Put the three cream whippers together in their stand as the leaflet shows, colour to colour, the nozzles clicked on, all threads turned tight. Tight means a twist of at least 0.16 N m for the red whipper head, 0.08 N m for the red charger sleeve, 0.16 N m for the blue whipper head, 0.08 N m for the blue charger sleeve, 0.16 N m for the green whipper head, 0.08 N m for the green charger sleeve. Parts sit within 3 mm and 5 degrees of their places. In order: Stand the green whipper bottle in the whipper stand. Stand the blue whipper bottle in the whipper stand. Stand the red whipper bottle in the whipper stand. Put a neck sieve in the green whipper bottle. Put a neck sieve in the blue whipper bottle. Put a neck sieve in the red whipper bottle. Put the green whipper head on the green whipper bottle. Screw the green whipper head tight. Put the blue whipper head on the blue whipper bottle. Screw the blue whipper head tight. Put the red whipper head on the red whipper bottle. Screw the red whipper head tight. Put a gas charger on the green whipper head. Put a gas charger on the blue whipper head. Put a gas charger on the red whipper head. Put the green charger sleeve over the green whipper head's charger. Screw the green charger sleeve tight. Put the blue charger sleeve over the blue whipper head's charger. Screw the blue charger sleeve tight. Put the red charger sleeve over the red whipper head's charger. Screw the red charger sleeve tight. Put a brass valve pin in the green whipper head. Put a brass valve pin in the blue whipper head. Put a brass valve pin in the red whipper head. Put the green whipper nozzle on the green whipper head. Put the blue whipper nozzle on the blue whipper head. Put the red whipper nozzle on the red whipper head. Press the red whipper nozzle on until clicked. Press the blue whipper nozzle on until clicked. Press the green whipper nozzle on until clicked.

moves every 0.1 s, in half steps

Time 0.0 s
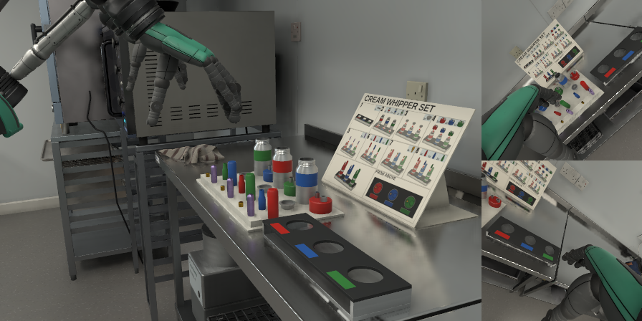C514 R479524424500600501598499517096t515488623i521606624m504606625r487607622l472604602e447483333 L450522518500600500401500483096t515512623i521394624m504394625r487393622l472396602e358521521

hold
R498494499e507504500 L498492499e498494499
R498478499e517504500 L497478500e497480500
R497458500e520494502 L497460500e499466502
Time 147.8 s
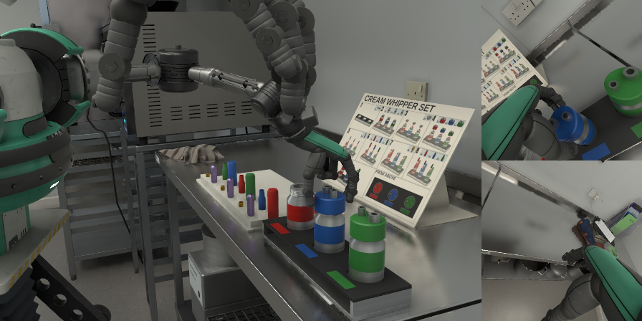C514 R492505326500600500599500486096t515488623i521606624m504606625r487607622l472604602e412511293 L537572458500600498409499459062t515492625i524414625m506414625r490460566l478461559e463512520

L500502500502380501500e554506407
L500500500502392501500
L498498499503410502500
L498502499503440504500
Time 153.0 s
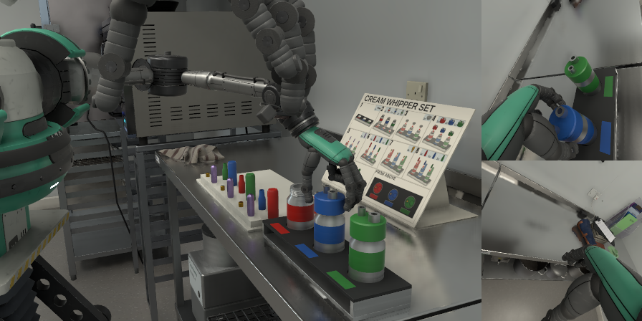C514 R492505326500600500599500486096t515488623i521606624m504606625r487607622l472604602e413511293 L537573458499600499411500546063t516492624i524414625m506414625r490460565l479461559e455516529

L500498500500400500500
L500500500500390500500
L503498499500384500500
L502498497502382501500
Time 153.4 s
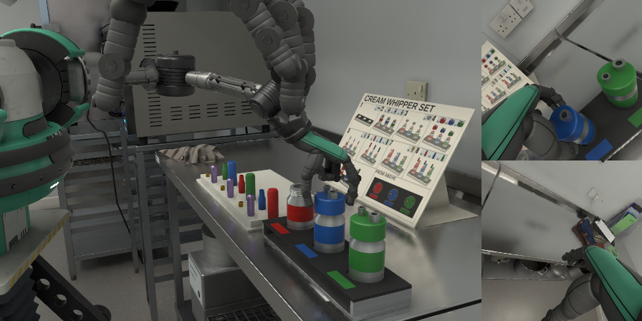C514 R492505326500600500599500486096t515488623i521606624m504606625r487607622l472604602e413511293 L537572458500600498404499473063t516492624i524414625m506414625r490460566l479461560e460515523

L501500498502382501500
L500500500502382501500e555508405
L500500500502394501500
L500498500502414501500
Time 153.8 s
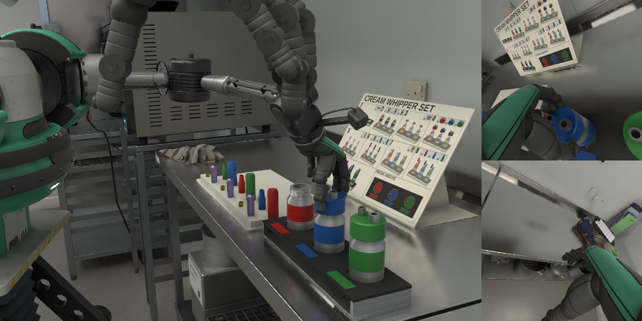C514 R492506326500600500599500486096t515488623i521606624m504606625r487607622l472604602e413512293 L538572458501600499448500414063t516492624i524414625m506414625r490460566l479461560e470517506

L498500499501448503500
L497500501501478503500
L497500501
hold
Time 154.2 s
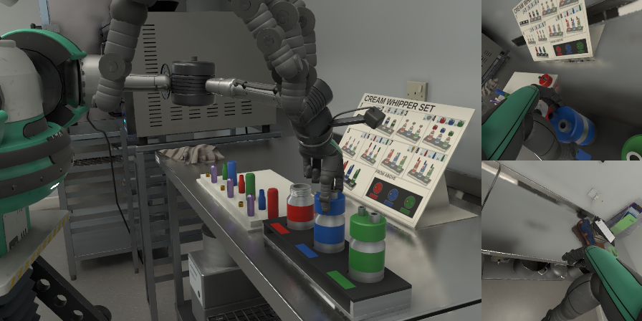C514 R492505326500600500599500486096t515488623i521606624m504606625r487607622l472604602e413512293 L538572458501600500462500407063t516492624i524414625m506414625r490460566l479461560e473519500

hold
L501500498502500501500t499495500i500504500m500504500
Li500505500m500505500
Lt500495500i500505500m501505500
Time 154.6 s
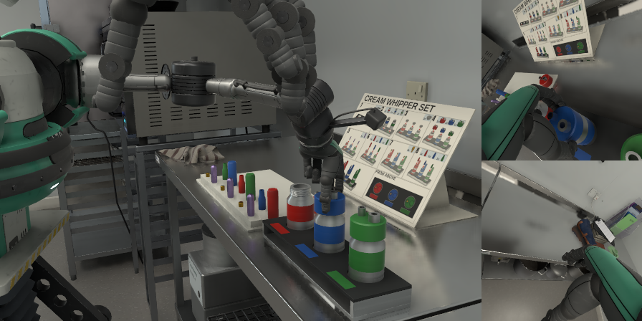C514 R492506326500600500599500486096t515488623i521606624m504606625r487607622l472604602e413512293 L538572458500600500463501407055t515488624i524418625m506418625r490460566l479461560e473519499

L498500499499504502500t500496500i500505500m501505500
L498502499499522502500t500501500i500505500m500502500
L498506499500546500500t500491499m500504499r500500499l500500499
L500508500500578500500t501479497i499509499m500509498r500500497l500500497e472488567
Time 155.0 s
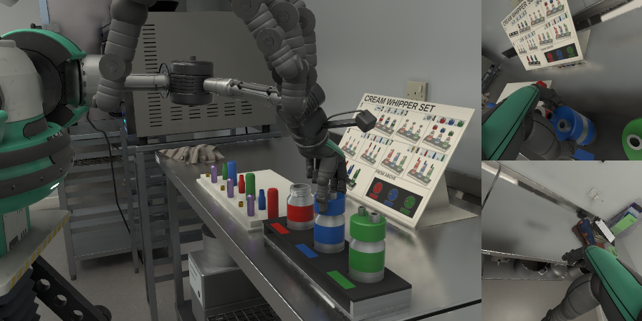C514 R492506326500600500599500486096t515488623i521606624m504606625r487607622l472604602e413512293 L538573458500600500444500417052t515487624i524420626m506420625r490460565l479461559e472518503

L500510500500602500500t502470494i498513498m500513497l501500497e459486585
L497508501500616500500r500500497e448490593
L497508501500618500500t502471494i498515498m500516497r500500497l501499498e444496588
L499508502499618502500l501500498e443500578
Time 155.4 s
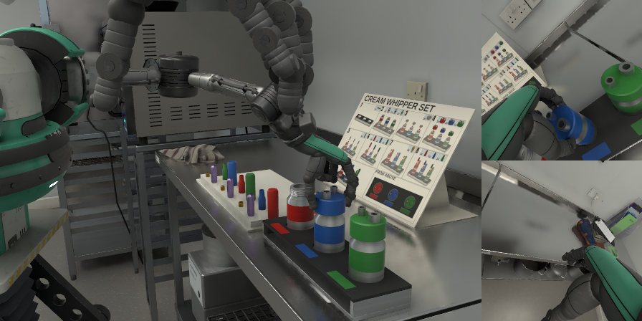C514 R492505326500600500599500486096t515488623i521606624m504606625r487607622l472604602e412511293 L537573458500600501402500481050t515485624i524420625m506420625r490460562l479460556e463516519

L499508502499616502500r500500497l500500498e450504561
L499508502499608502500r500499497l500500498e463494541
L499508502498598499500e477494524
L499508502497592501500r500499498l500499498
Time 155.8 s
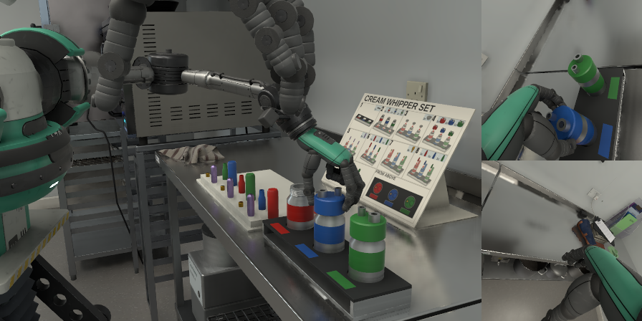C514 R492505326500600500599500486096t515488623i521606624m504606625r487607622l472604602e412511293 L537573458500600501414500550050t515486624i524421625m506420625r490460559l479460554e456515528

L499508502499590502500
L501508503499592502500r500499498l500499498
L501508503499598502500
L501508503499606502500
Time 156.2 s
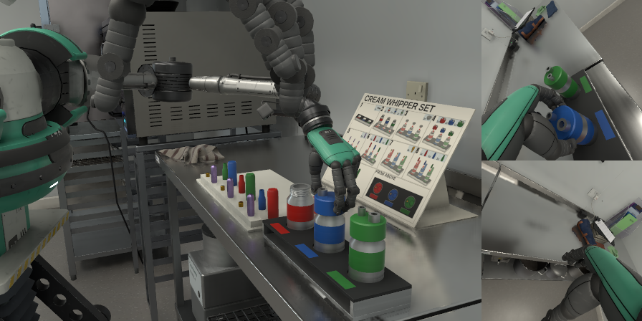C514 R492505326500600500599500486096t515488623i521606624m504606625r487607622l472604602e412511293 L538573458500600500461500592050t515486624i524421625m506421625r490459557l478459552e458519525

L501510503499612502500m500515496r499499499l500499499
L502510501499616502500
L500508500499606502500
L500508500502588501500
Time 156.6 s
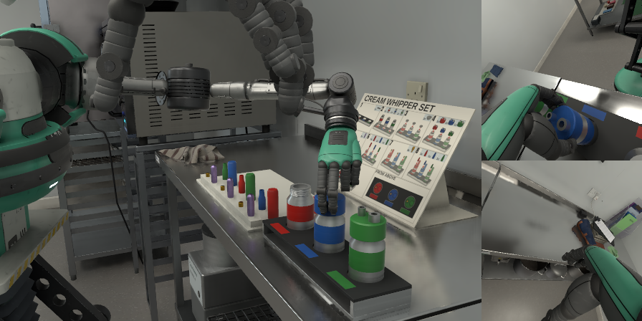C514 R492505326500600500599500486096t515488623i521606624m504606625r487607622l472604602e412511293 L538573458501600500534500594050t516486624i524421625m506421625r490458556l478458551e470522507

L500508500502556501500
L499508502502526501500
hold
hold
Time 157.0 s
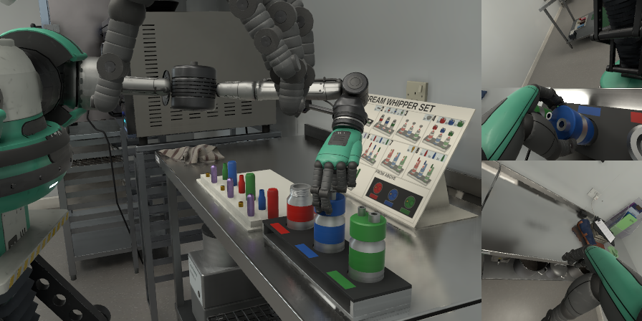C514 R492505326500600500599500486096t515488623i521606624m504606625r487607622l472604602e412511293 L538573458501600500550499587050t516486624i524421625m506421625r490458556l478458551e474521496

hold
L500506500t500480497i499510499m500509498r500499500
L500504500t500495500i500502500m500502500r500499500
Lt500501500i500499500m500499500r500501500
L499504502499496502500t500501500i500498500m500499500r500501500
L499498502501478503500t500502500i500498500m500498500
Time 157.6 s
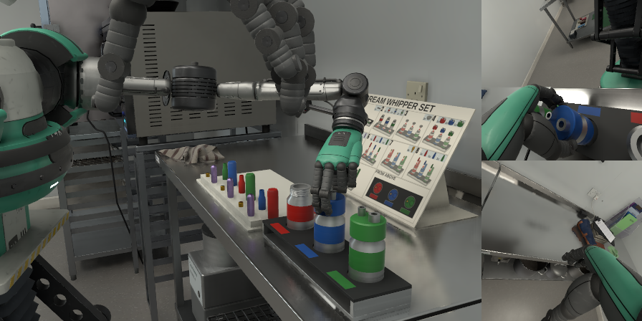C514 R492506326500600500599500486096t515488623i521606624m504606625r487607622l472604602e412511293 L538574458500600500548500588054t516488624i524419626m506419625r490458556l478458551e473521497

L499492502501454503500t500502500i500498500m500498500e480500564
L501492503502422501500t500505500i500495500m500495500r500501502l500501501e458500600
L498496503500398500500t500504500m500496500r500501504l501503503e442502616
L496498503498386499500t500502500i500498500m501498500l500501504
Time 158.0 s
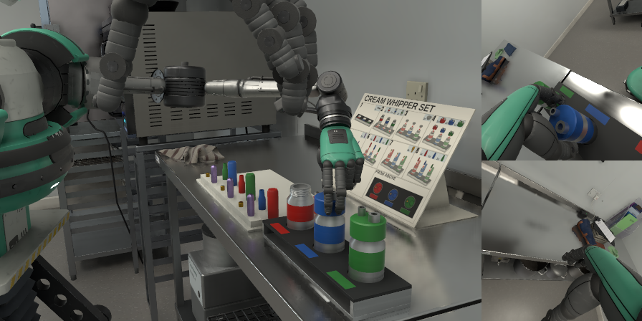C514 R492505326500600500599500486096t515488623i521606624m504606625r487607622l472604602e413511293 L538573459499600502494498600063t515492624i524414626m506414625r490459559l478460553e466522513

L497498501498386499500r500500506l501501503
L499498497497394501500r500500505l500499504e451474564
L499498497498404499500r500500504l501501505
L499498497498408499500
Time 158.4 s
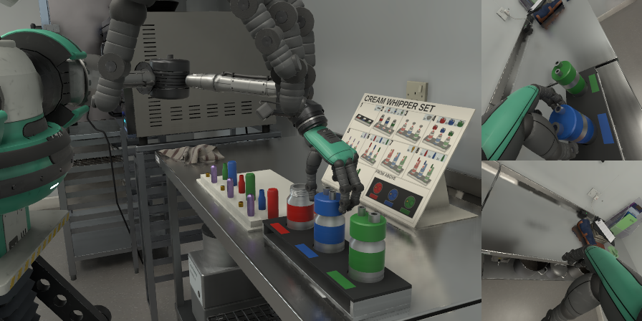C514 R492506326500600500599500486096t515488623i521606624m504606625r487607622l472604602e413512293 L537573459499600500430499572062t515492624i524415626m506415625r490460564l478460558e456518527

L499498497498410499500r500500502
L498498499498410499500
L500500500500402500500
L501500498500390500500
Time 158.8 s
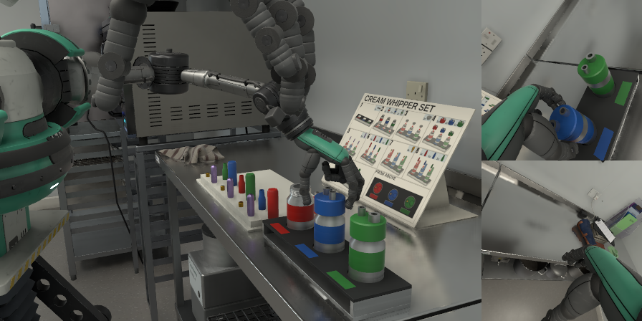C514 R492505326500600500599500486096t515488623i521606624m504606625r487607622l472604602e413512293 L537573458499600499401499515062t515492624i524415626m507415625r490460566l479461559e456514528

L501500498500384500500
L501500498500382500500
L503500499502380501500
L501500498502380501500e556506403
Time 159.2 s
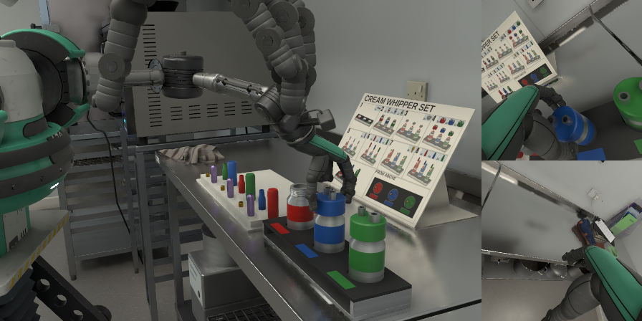C514 R492505326500600500599500486096t515488623i521606624m504606625r487607622l472604602e413512293 L538573458501600498421500439062t515492624i524415626m507415625r490460566l479461559e466516516

L500500500502394501500
L498500499502414501500
L497502501501444503500
L498500499501474503500
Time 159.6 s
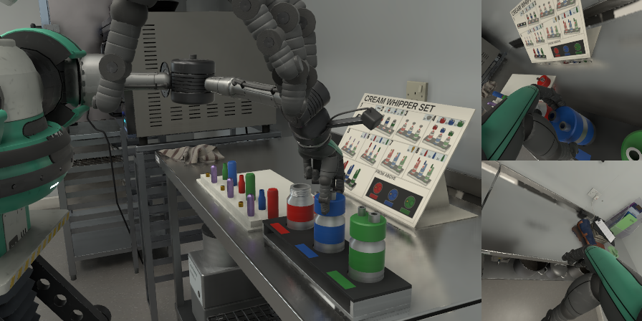C514 R492506326500600500599500486096t515488623i521606624m504606625r487607622l472604602e412511293 L538573458501600500462500408062t515492624i524415626m507415625r490460566l479461559e472518501

L499500502
hold
hold
Lt500496500i500504500m500504500
L501498498501500503500t500495500i500505500m500505500
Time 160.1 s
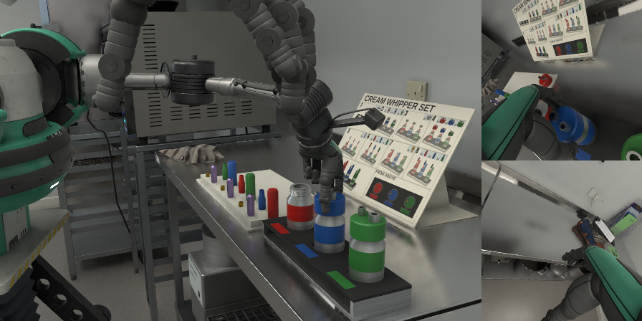C514 R492505326500600500599500486096t515488623i521606624m504606625r487607622l472604602e412511293 L538573458501600500462500407059t516490624i524416626m506417625r490460566l479461559e473518500

Lm500505500
L498500499500504500500t499496500i500505500m500505500
L498502499500524500500t499500500i499500500m499500500
L500506500500548500500t500490499i499505499m500504499r500500499l500500499
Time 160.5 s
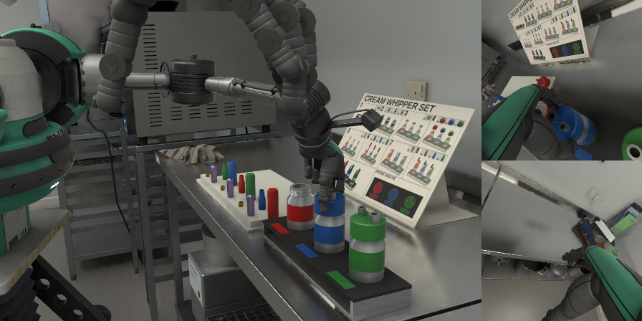C514 R492506326500600500599500486096t515488623i521606624m504606625r487607622l472604602e412511293 L538573458499600500453500412054t515488624i524419626m506419625r490460566l479461559e473518501

L500508500500580500500t501479497i499510499m500509498r500500497l501500497e471488569
L499510502500606500500t502471494i499515498m500514497e457486590
L497508501500620500500r500500497e446488596
L499508502500622500500t502471494i499516498m500515497r500500497l501500497e445496586
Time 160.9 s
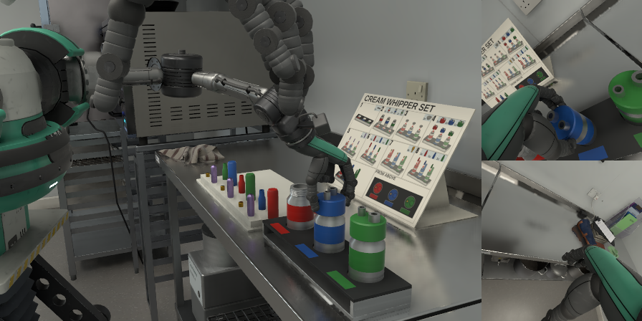C514 R492506326500600500599500486096t515488623i521606624m504606625r487607622l472604602e412511293 L537574458500600501407500464050t515485624i524420625m506420625r490460562l479461557e465515516

L499508502499620502500e445500575
L499508502499616502500r500500497e452500558
L499508502497608501500r500499497l500500498e464496540
L499508502497598501500e478500522
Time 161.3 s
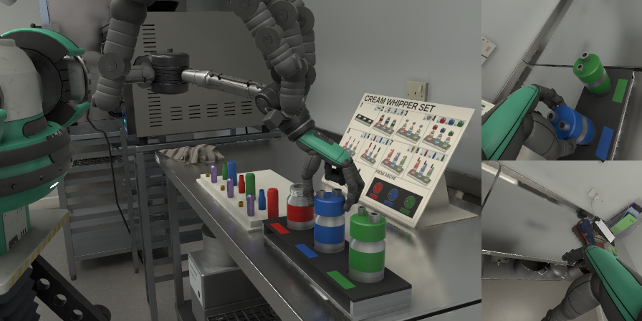C514 R492505326500600500599500486096t515488623i521606624m504606625r487607622l472604602e412511293 L537574458500600500408500540050t515485624i524421625m506421625r490459559l479461554e456514527

L499508502497590501500e494510506
L499508502500582500500r500499498l500499499
L500508500500568500500
L500508500499540502500
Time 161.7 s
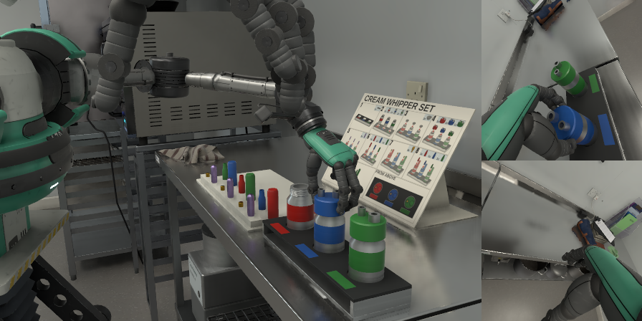C514 R492506326500600500599500486096t515488623i521606624m504606625r487607622l472604602e413512293 L538574458501600500439500580050t515486624i524421625m506421625r490458557l479460552e456517527

Lr499499499l500499499
L499506502499502502500
hold
Lt502470493i498516497m500515496r500499499l500499499
L499510502499502502500t504460488i497521496m500520494
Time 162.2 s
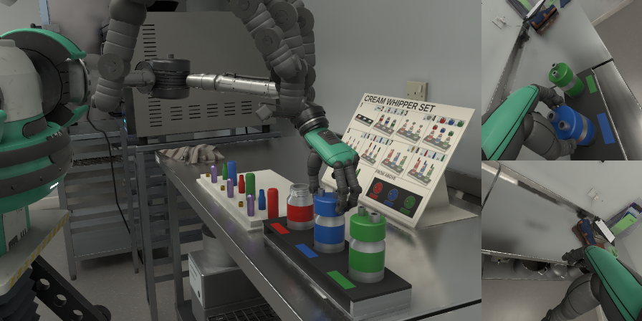C514 R492505326500600500599500486096t515488623i521606624m504606625r487607622l472604602e413511293 L538574458500600500442500581050t515486624i524421625m506421625r490457556l478459551e457518527

L497514501501506503500t504459487
L498522499502516501500
L500530500502526501500i498522495
L500532500501532503500
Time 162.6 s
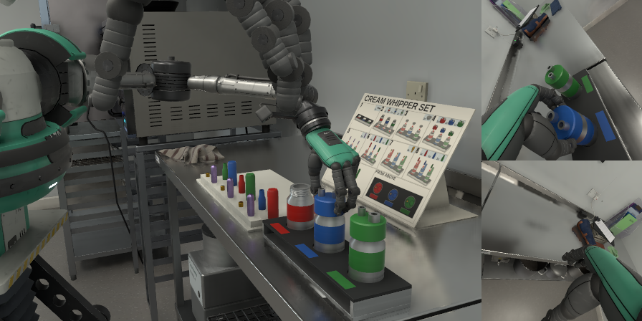C514 R491505326501600500599499486096t515488623i521606624m504606625r487607622l472604602e413511293 L538574458501600500452501588049t515486624i524421625m506421624r490457556l478458551e458519526

L499532502500536504500
L499532502503536504500
L499530502503536504500
L499530502503536504500
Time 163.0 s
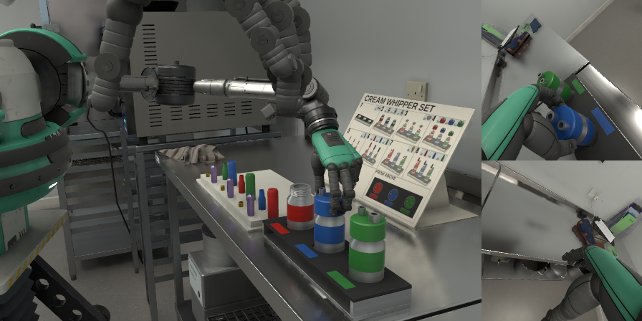C514 R491505326501600500599499486096t515488623i521606624m504606625r487607622l472604602e413511293 L538574458501600500474500597049t516486624i524422625m506422624r490457556l478458551e461521522

L499530502503536504500
L499530502503536504500e519508470
L497530501503536504500
L496530503503538504500
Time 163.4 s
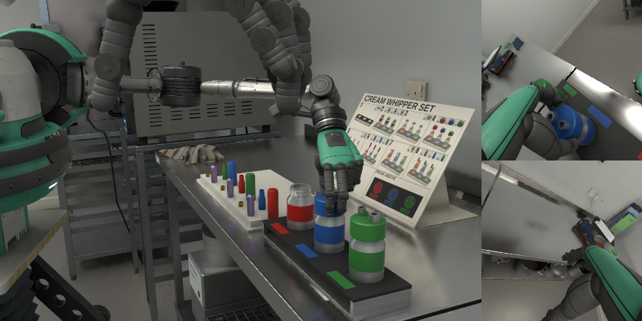C514 R491505326501600500599499486096t515488623i521606624m504606625r487607622l472604602e413512293 L538574458501600500498500600049t518486624i524422625m505423624r490457556l478458551e465522516

L496530503501538503500
L498530503501532503500
L496528503503522504500
L496528503503516504500
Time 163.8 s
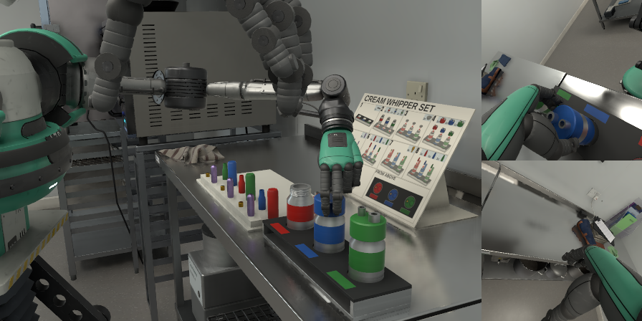C514 R491505326501600500599500486096t515488623i521606624m504606625r487607622l472604602e413512293 L538575458501600500516500599049t520487624i524422625m505423623r490457556l478458551e468522511

L496528503503514504500
L496528503503514504500
L496528503503514504500
L496528503503514504500
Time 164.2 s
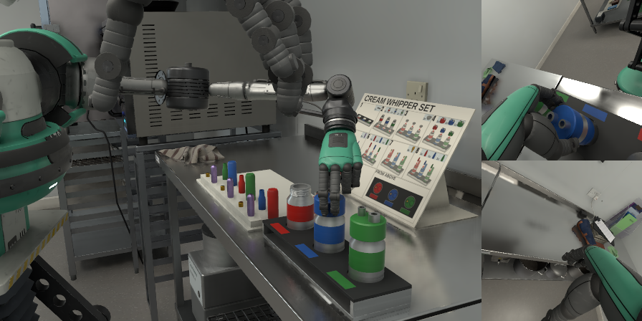C514 R491505326501600500599500486096t515488623i521606624m504606625r487607622l472604602e413512293 L538575458501600500524500597049t520486624i524422625m505423623r490457556l478458551e469522508

L498528503503514504500
L496528503501514503500
L503502502500498500500
hold
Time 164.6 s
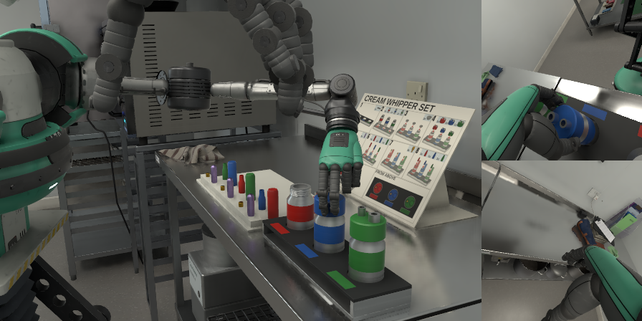C514 R492506326500600500599500486096t515488623i521606624m504606625r487607622l472604602e413512293 L539574458501600500526499597049t521487624i524422625m505423624r490457556l478458551e470522506

hold
hold
Lt501458487i497520496
L501500498500500500500
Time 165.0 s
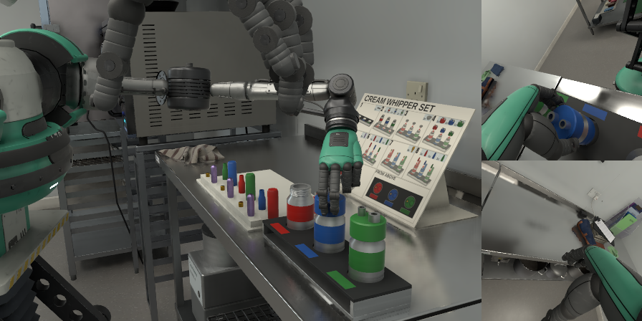C514 R492505326500600500599500486096t515488623i521606624m504606625r487607622l472604602e413512293 L539574458501600500526500597049t520487624i524422625m506423624r490457556l478458551e470522507

hold
hold
hold
hold
L500500500t503458487
